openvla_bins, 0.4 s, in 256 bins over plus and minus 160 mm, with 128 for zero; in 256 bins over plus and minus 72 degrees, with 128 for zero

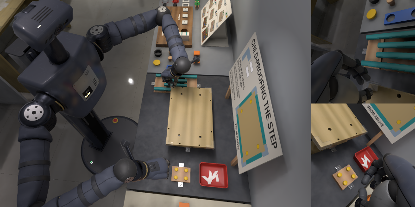R 12 271 816, 7 53 85, 95 -30 11, 1, tips 17 35 106, 19 58 108, 6 44 74, -10 40 66, -22 39 60. L 90 -107 1102, 8 67 74, 56 58 -59, 12, tips 16 -33 124, 23 -60 125, 6 -60 125, -10 -43 56, -22 -42 50. Base. Camera 1035, -7 -53 -85

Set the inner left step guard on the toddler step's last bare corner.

128 128 128 128 128 128 2 128 128 128 128 128 128 128 128 128 128 128 128 128 128 128 131 134 131 127 128 128 1 126 140 132 130 120 131 129 122 130 128 128 128 128 128 128 128 128 128
